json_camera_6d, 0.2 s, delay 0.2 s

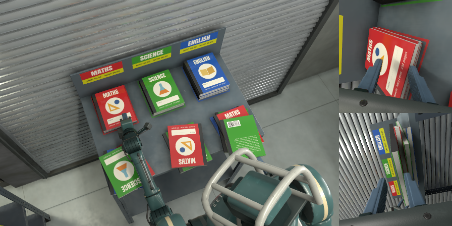R 377 206 1436, -45 -80 40, -1 45 89, 30. L -193 34 1498, -24 -44 86, 18 85 49, 46. Base. Camera 2302, 2 -45 -90
{"right": {"position": [0.377, 0.206, 1.436], "rotation": [0.891, -0.404, 0.209, -0.005, 0.451, 0.893], "gripper": 0.030}, "left": {"position": [-0.193, 0.034, 1.498], "rotation": [0.955, -0.273, 0.120, 0.183, 0.854, 0.488], "gripper": 0.046}, "base": [0.000, 0.000, 0.000]}

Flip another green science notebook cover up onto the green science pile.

{"right": {"position": [0.360, 0.180, 1.458], "rotation": [0.898, -0.388, 0.207, -0.017, 0.440, 0.898], "gripper": 0.000}, "left": {"position": [-0.195, 0.028, 1.501], "rotation": [0.955, -0.273, 0.121, 0.182, 0.854, 0.487], "gripper": 0.046}, "base": [0.000, 0.000, 0.000]}
